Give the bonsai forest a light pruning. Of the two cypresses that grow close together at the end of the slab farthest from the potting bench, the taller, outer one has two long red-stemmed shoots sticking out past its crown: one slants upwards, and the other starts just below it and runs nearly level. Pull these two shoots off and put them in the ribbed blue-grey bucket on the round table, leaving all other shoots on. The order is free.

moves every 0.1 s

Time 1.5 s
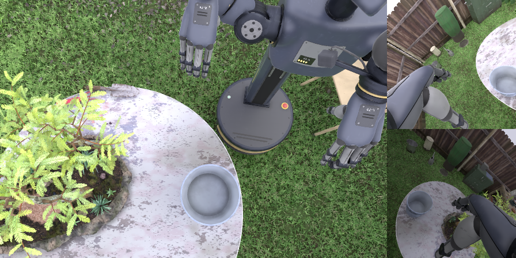C577 R509655336500600500483500401096t515488623i521606624m504606625r487607622l472604602e481657413 L576653283500600500517500599096t515512623i521394624m504394625r487393622l472396602e657631313

hold
hold
Ri501500500r500489501l500498501
Ri502500500m501500500r500458494l502476507
Ri502500500m502500500r502437467l506446496 L500500500
Rm502500500r503450448l507440468
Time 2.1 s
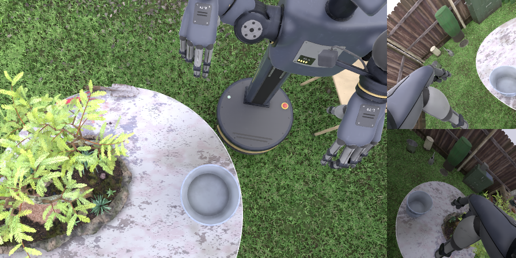C577 R509655336500600500483500401096t515488623i523605624m505606625r489549602l476561605e481657413 L576653283500600500517500599096t515512623i521394624m504394625r487393622l472396602e657631313

Rl505463455
Rr501497480l501490465
Rl500500486
Rt500501500i500498501m500499500r500501495l500501494
R493501496499501498500t500509501i500488501m500491500
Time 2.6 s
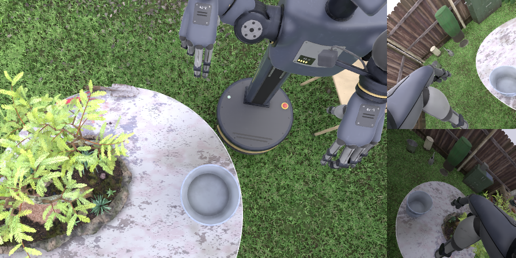C577 R508655335500600500483500402096t515489623i523604625m506605625r490540568l478539561e481657413 L576653284500600500517500599096t515512623i521394624m504394625r487393622l472396602e657631313

R481504491498502496500t500511501i500486501m500488500
R467507485496503493500t500514501i501489500m500488500
R457509480494505490500t500512500i501490500m500488500
R452510478494506489500t500513500i500489500m500488500
R451510479494506490500t500513500i500489500m500488500
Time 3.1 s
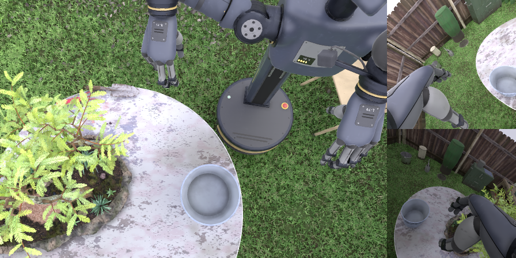C577 R488659325517598490474495404060t515509624i524583626m506585625r490540566l478539560e473669408 L575653283500600500517500599096t515512623i521394624m504394625r487393622l472396602e657631313

R452510480493506490500t500508500i500498500m500497500
R453510480492506490500t502528495i499488498m500488497r500500498l500500498
R453510480492507490500t500500499i500498500m500498500r499500500l501500500
R452510481492507490500t501519496i499487498m500487498r500500499l501500499
R451510481492507490500t499489502i500503501m500501502r500500501l500500501
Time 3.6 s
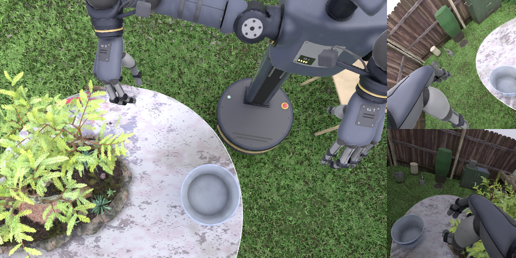C577 R462664314534590474461488409028t516529622i523571625m506572624r490540565l479539559e466685399 L576653283500600500517500599096t515512623i521394624m504394625r487393622l472396602e657631313

R451511482492508490500m500502501
R452511483491508491500
R452511484491508492500
R451511486491509492500
R451510488490510492500
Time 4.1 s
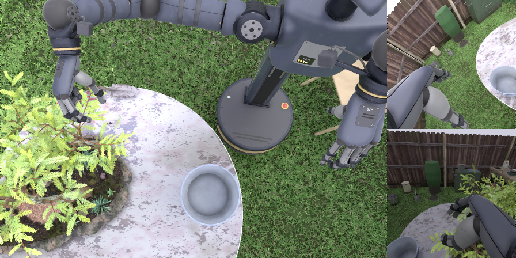C577 R436671304544577454445482418045t515517624i523577626m506577625r490540566l478539560e465690395 L576653283500600500517500599096t515512623i521394624m504394625r487393622l472396602e657631313

R451510491489512494500
R451510495488513496500
R457509499488513498500e498529483
R465507505489512501500e499539480
R475506511491512504500
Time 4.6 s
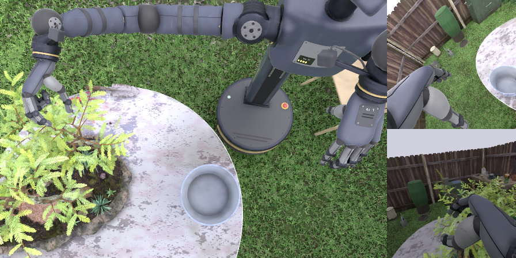C577 R412676303534563430428470438045t515517624i523577626m506577625r490540566l478539560e464701389 L576653283500600500517500599096t515512623i521394624m504394625r487393622l472396602e657631313

R484504519493513507500
R493501527494513510500
R502499533495513513500
R510498536496512515500
R516496538498511515500
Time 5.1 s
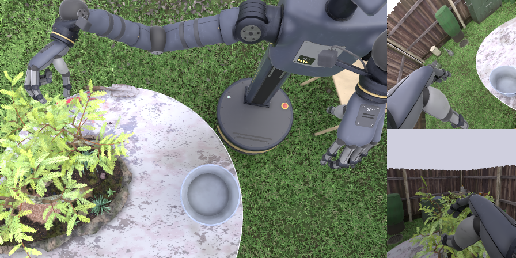C577 R410677318503559419425448459045t515517624i523577626m506577625r490540566l478539560e469725384 L576653284500600500517500599096t515512623i521394624m504394625r487393622l472396602e657631313

R519496537500510514500
R518496532500508513500
R515496523501505509500
R509497512501502505500
hold
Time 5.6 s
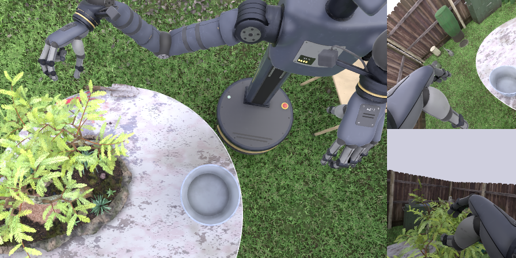C577 R416675330484558420430436467045t515517624i523577626m506577625r490540566l478539560e473735385 L576653284500600500517500599096t515512623i521394624m504394625r487393622l472396602e657631313

hold
hold
hold
hold
R502498500
hold
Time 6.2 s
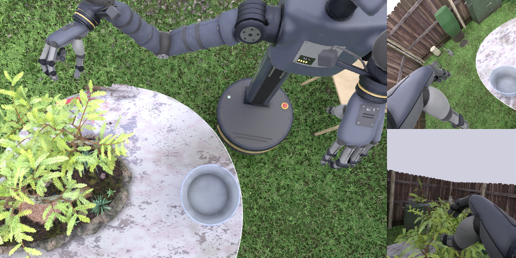C577 R416675330485558420430436467045t515517624i523577626m506577625r490540566l478539560e473735385 L576653284500600500517500599096t515512623i521394624m504394625r487393622l472396602e657631313

hold
R505513493
R509528486e514525491
R512537481
R514538479e522531499
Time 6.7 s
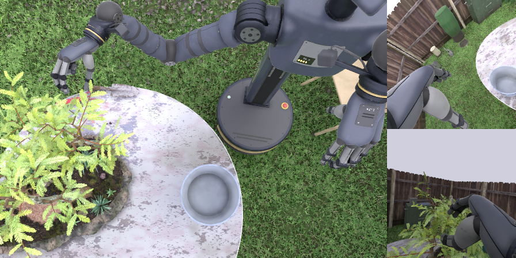C577 R420687324484558420430436467045t515517624i523577626m506577625r490540566l478539560e478744382 L576653283500600500517500599096t515512623i521394624m504394625r487393622l472396602e657631313

R511532483e518523511
R508522490e512513516
R505513495e506506514
R503507497e503503510
Re501501505
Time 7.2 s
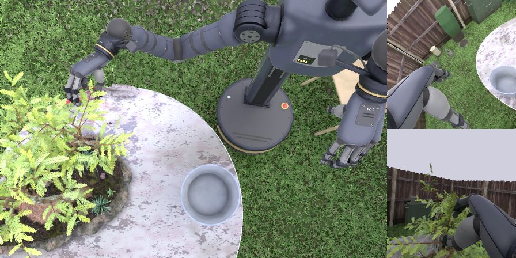C577 R424697319484558420430436467045t515517624i523577626m506577625r490540566l478539560e485751388 L576653284500600500517500599096t515512623i521394624m504394625r487393622l472396602e657631313

hold
hold
R500500500
hold
hold
hold
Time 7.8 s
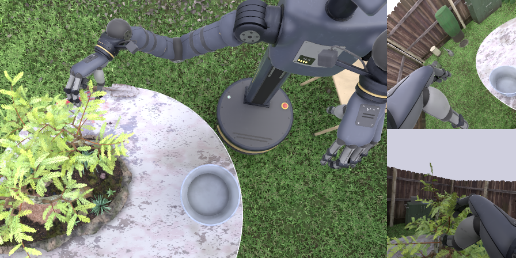C577 R424697319485558420430436467045t515517624i523577626m506577625r490540566l478539560e485751389 L576653284500600500517500599096t515512623i521394624m504394625r487393622l472396602e657631313

R500501500
hold
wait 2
Rt500506500i500494500m500495500
hold
Rt500506500i500493500m500495500
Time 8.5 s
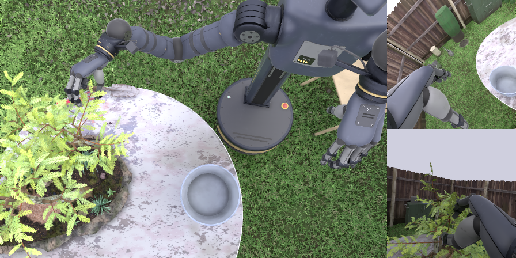C577 R424697319485558420430436467037t515521625i523572626m506573626r490540566l478539560e485751389 L576653284500600500517500599096t515512623i521394624m504394625r487393622l472396602e657631313

Rt500505500i500493500m500495500
Rt500504500i500493500m500495500
Rt500504500i500493500m500495500
Rt500505500i500493500m500495500
Rt500505500i500493500m500495500
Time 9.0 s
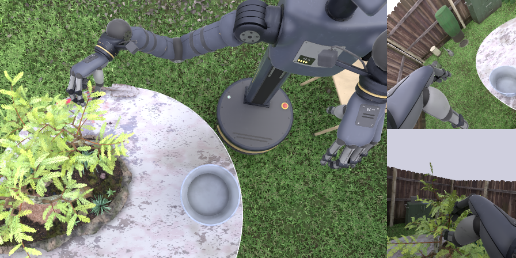C577 R424697319485558420430436467022t515528625i523562626m506566626r490540566l478539560e485751389 L576653284500600500517500599096t515512623i521394624m504394625r487393622l472396602e657631313

Rt500505500i500493500m500495500
Rt500505500i500493500m500494500
Rt500505500i500493499m500494500
Rt500505500m500494500
Rt500500499i500498499m500494500
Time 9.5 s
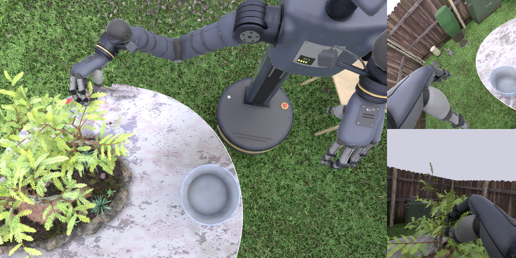C577 R424697319485559420430436467007t514534625i524553626m506557626r490540566l478539560e485751389 L576653283500600500517500599096t515512623i521394624m504394625r487393622l472396602e657631313

Rm500494499
Rt501508498i499495499m500497499
Rt503522493i497490496m500493495r500500498l501500498
R500499501t505533486i496484493m499489492r500500497
Rt506531485i495481491m499487492r500500497l501500497
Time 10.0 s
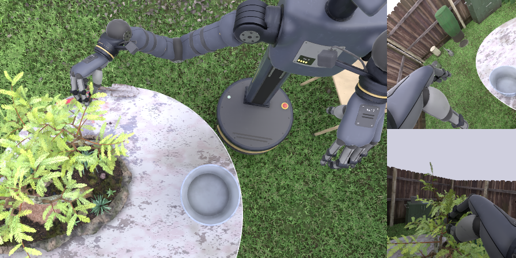C577 R423697319485559420430437467000t512541622i524551626m506551623r490540564l479539558e485751389 L576653283500600500517500599096t515512623i521394624m504394625r487393622l472396602e657631313

R502497502i494483492m499488493r500500497
R504495505t507528486r500500497l501500498
R506492508t509528486i494484492m501487493r500500497l500500498
R508488510499500500500t510529485m501486492r500500497l500500498
R511484514i493484492l500500498
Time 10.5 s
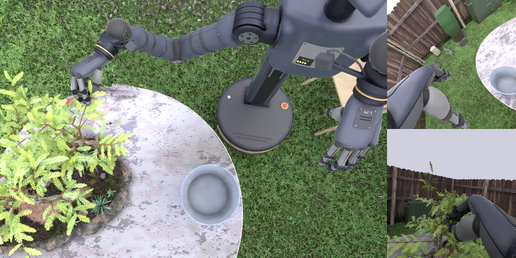C577 R424697320486559421430438466000t511543622i524550625m506551624r490540560l479539555e484751389 L575653282500600500517500599096t515512623i521394624m504394625r487393622l472396602e657631313

R514480518i494482491r500501497l500501498
R513485516t507526488i495483493m498487493l500501498
R511485515t506519492i496487495m498490495l500501498
R506490510i495487494r500501499
R502495504t509521491l500501499
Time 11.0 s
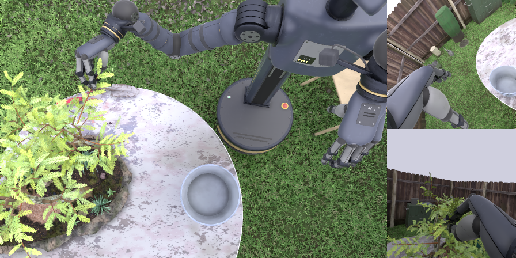C577 R430688329485558420430436467000t510542623i524548625m507552625r490541557l478541552e483748391 L576653284500600500517500599096t515512623i521394624m504394625r487393622l472396602e657631313

Ri496489495r499501499
Rr499501499
hold
R500500500r500502499
hold
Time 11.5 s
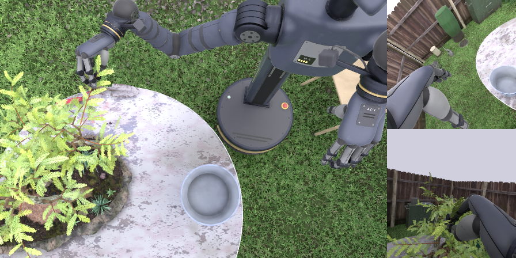C577 R430687329485558420430436467000t510543623i524548625m507552625r490542556l478541551e482748391 L576653284500600500517500599096t515512623i521394624m504394625r487393622l472396602e657631313

R498501498
hold
Rt508522490
Rt509522490
hold
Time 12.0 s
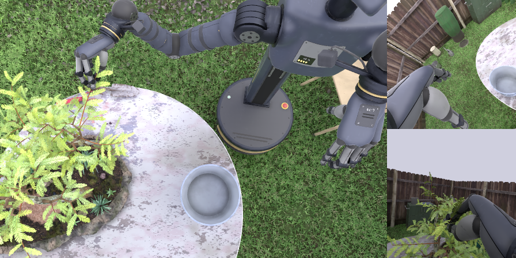C577 R430687329485558420430437467000t510543623i524548625m507552625r490543556l478541551e482748391 L576653284500600500517500599096t515512623i521394624m504394625r487393622l472396602e657631313

R501500498
R506500488499498502500
R512499477498495505500
R518498466498493507500
R523499458498492507500e502504489
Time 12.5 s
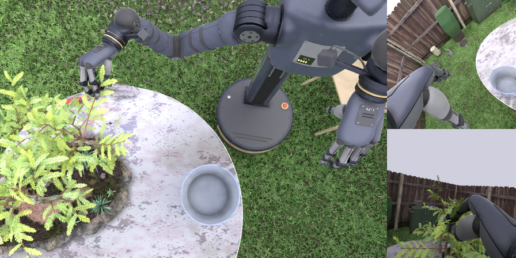C577 R434687319486556418437432464000t511543623i525549625m508552625r490543556l478541551e483749390 L576653284500600500517500599096t515512623i521394624m504394625r487393622l472396602e657631313

R525501455498491507500t509523489i495487494m498489494e503504487
R525503455498491507500t510526487i494486493m497487493e502503489
R526505457499492507500t510529484i494484492m497486491e501502493
R528507459499492506500t508529485i493484492e497496503
R529510460500491505500t508530485i492484492m496484491e496495504
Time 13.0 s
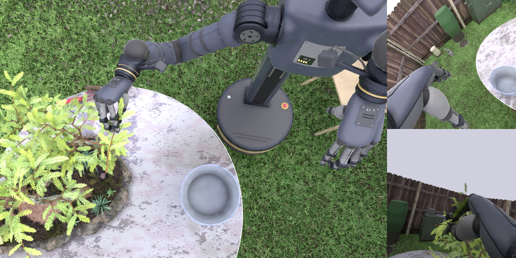C577 R449689295493552415452424457000t510544622i524547624m507552625r490543556l478541551e483749386 L576653283500600500517500599096t515512623i521394624m504394625r487393622l472396602e657631313

R530514462502492504500e494493504
R531518465503493502500i494485492e493491505
R532523468504493501500t511530484i494486493m499483490
R532526472506494499500t512531484
R533530476508495498500
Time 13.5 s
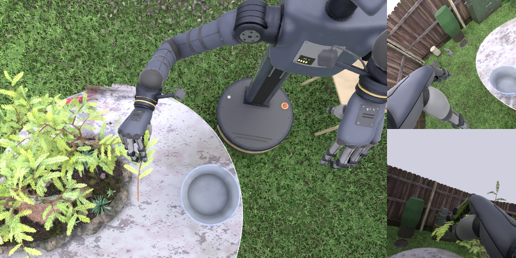C577 R467700276502558419461426445000t508543622i523545624m506552625r490543556l478541551e480746386 L576653284500600500517500599096t515512623i521394624m504394625r487393622l472396602e657631313

R533533480509496497500
R532534483510496496500t511525488i496490495m499486492
R531534483510497495500t511522490i496492496m500487493e505507487
R531535483511497495500t511523490m498488494e507508484
R531536483512497495500t513522491i500493497m496488494e506506484
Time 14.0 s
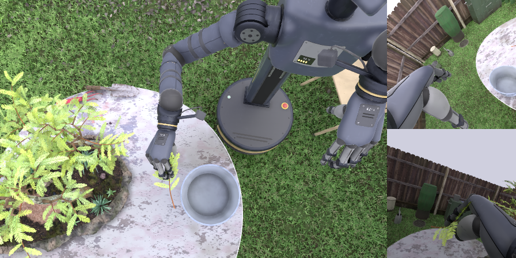C577 R485720266513572432461441430000t506544622i520545624m509552625r490543556l478541551e483750380 L576653284500600500517500599096t515512623i521394624m504394625r487393622l472396602e657631313

R531536483512497494500t514523490m496487493e506505483
R531536483512497494500t514522491m499487493e507507481
R531536484512497494500t514523489i496489495e509507479
R530536484513497494500t514525488m501487493e511507478
R530537483513497494500t516525489m503489494e512507477
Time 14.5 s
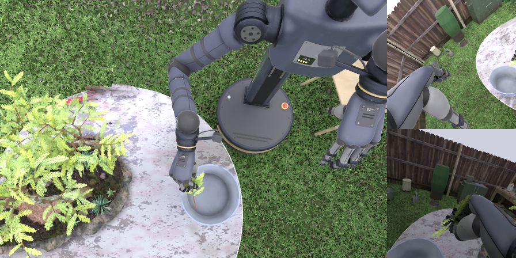C577 R502741258525584451460463416000t506543622i525545624m501551625r490543556l478541551e488753369 L576653284500600500517500599096t515512623i521394624m504394625r487393622l472396602e657631313

R530537483513497494500t515524490i495491496m504490494e514507477
R529536484513497493500e515507477
R525530487511498494500t514527487i494489495m502487493e513505481
R519522491508499496500t512524489i494490495m499488493e511504486
R509511496504499498500
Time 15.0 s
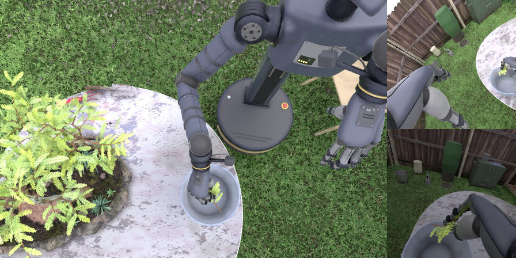C577 R517758251536589471461487409000t510543623i524546624m509552625r490543556l478541551e495756358 L576653283500600500517500599096t515512623i521394624m504394625r487393622l472396602e657631313

Ri496490495
Rm499489494
R500499500
R500502500
R501513499502500500500i494490495
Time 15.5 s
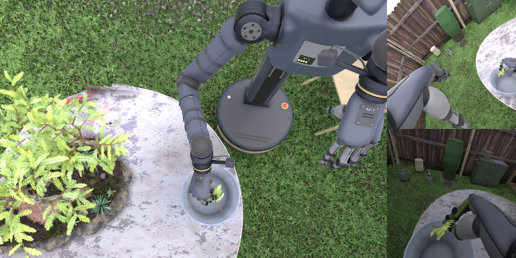C577 R517759251536589473461488409000t510544623i525545624m508552625r490543556l478541551e495756357 L576653284500600500517500599096t515512623i521394624m504394625r487393622l472396602e657631312

R502525498503499500500t508521491i494491496
R503537497504499500500i494490495m497487493e508509503
R503546497504499501500t509522490e511511504
R503549498504499501500i499488494e511510505
R502549498503499502500i496490495m503488493e510509505
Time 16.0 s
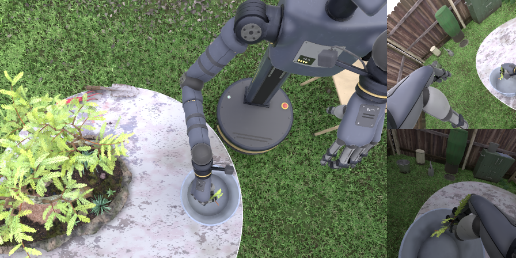C577 R519780250536591480463494407000t506543623i523545624m502551625r490543556l478541551e499761359 L576653283500600500517500599096t515512623i521394624m504394625r487393622l472396602e657631313

R501549499502500502500e511509504
R501549499502500502500i500492497e511509503
R501549499501500502500t514527488i501490496e512508502
R501548500501500503500t513525489e512508501
R500541500t513529486i495485493m504486492e511506500
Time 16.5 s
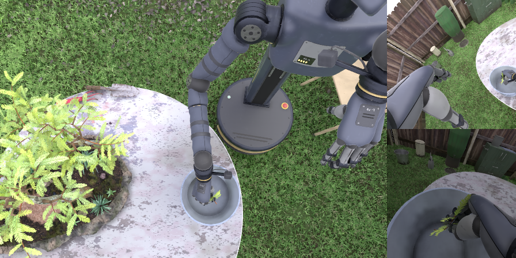C577 R519808249533593484464496407000t508543623i525547625m501551625r490543556l478541551e506765360 L576653283500600500517500599096t515512623i521394624m504394625r487393622l472396602e657631313

R500532500500500502500t512531484i493484492m503483490e504502499
R500523500500500502500t511525489i495488494m503486492e497498498
R499515500t511524489i497490495m501488493e497498498
R500507500t509522490
Rt512524490i498491496
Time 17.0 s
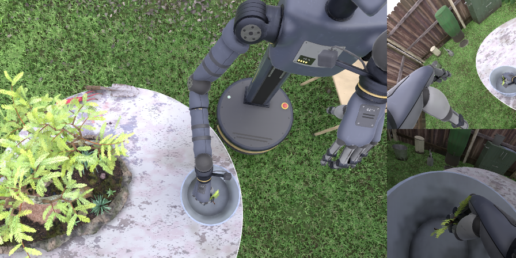C577 R519819249530594484464496407000t508542623i523545624m501551625r490543556l478541551e506765359 L576653283500600500517500599096t515512623i521394624m504394625r487393622l472396602e657631313

R501500501500500501500t511524490i496491496m504487493
hold
Rt510524490m504488493
hold
hold
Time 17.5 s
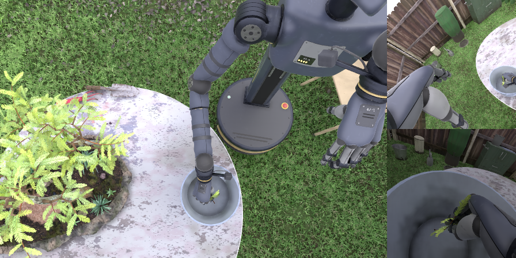C577 R519819249530594484464495407000t508542623i520549625m501551625r490543556l478541551e506765360 L576653283500600500517500599096t515512623i521394624m504394625r487393622l472396602e657631313

hold
R501499500
Rt510524489i500488495
hold
hold
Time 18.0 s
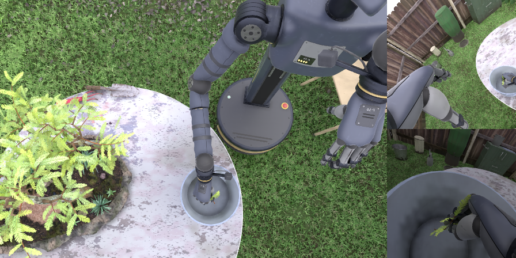C577 R519819249530594484464495407000t508542623i523548625m502551625r490543556l478541551e506765360 L576653283500600500517500599096t515512623i521394624m504394625r487393622l472396602e657631313

Rt504512496i499495498m503493496
Rt499500500i498501500m499500500
R500499500t500498500i498503501m499501500
Rt500497500i498503500m499503500
Rt501497500i500504500m499504500
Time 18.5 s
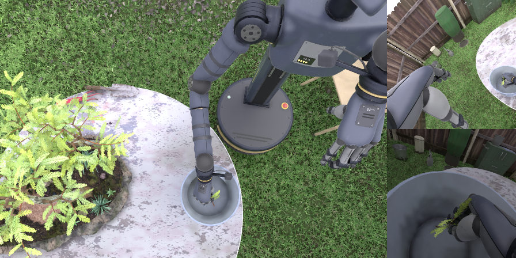C577 R519819249530594484464495407000t507539623i521550626m501553625r490543556l478541551e506765360 L576653283500600500517500599096t515512623i521394624m504394625r487393622l472396602e657631313

Rt503492500i500513500m499508500r500499502l500499501
Rt506482500i501524498m500516500r500496504l501497503
Rt506477501i501527498m502521500r500499505l501498505
Rt504485501i502517499m504515500r500499503
Ri502506501m504508500r500501504l500500502
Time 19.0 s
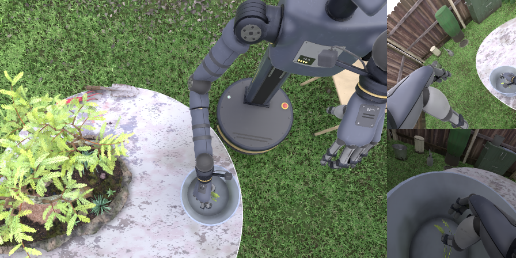C577 R519819249530594484464495407045t514517624i523578625m503576625r490541561l479539556e506765360 L576653283500600500517500599096t515512623i521394624m504394625r487393622l472396602e657631313

Rt501499500m503502500r500501503l500500502
Rt501500500m502501500r500501503
Rr500500502l501500502
hold
Rr500499501l500500502
